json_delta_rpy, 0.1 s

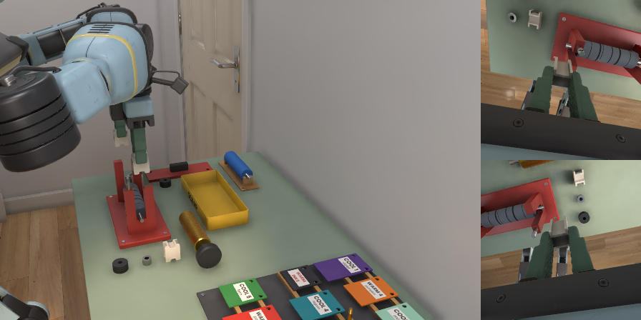R 456 -85 1016, 0 1 -100, 27 -96 -1, 20. L 389 137 985, 0 0 -100, 26 -96 0, 20. Base. Camera 564 -938 1381, 9 91 -41, 100 -10 0

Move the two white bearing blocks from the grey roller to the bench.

{"right": {"position": {"x": 4.3, "y": -17.4, "z": -18.7}, "grip": 0.13}, "left": {"position": {"x": -5.9, "y": 11.6, "z": -15.6}, "grip": 0.13}}
